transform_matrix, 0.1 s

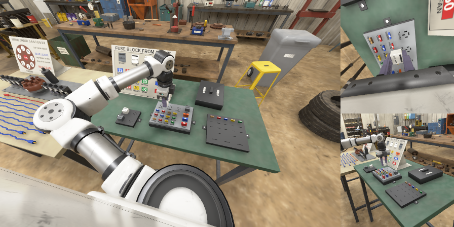R 662 142 110, 0 1 -100, 100 -2 0, 27. Base. Camera 245 18 541, 62 15 -77, 23 -97 0
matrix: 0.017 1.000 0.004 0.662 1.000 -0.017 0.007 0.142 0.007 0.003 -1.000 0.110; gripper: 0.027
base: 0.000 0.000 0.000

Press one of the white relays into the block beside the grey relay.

matrix: 0.017 1.000 0.006 0.686 1.000 -0.017 0.001 0.098 0.002 0.006 -1.000 0.104; gripper: 0.000
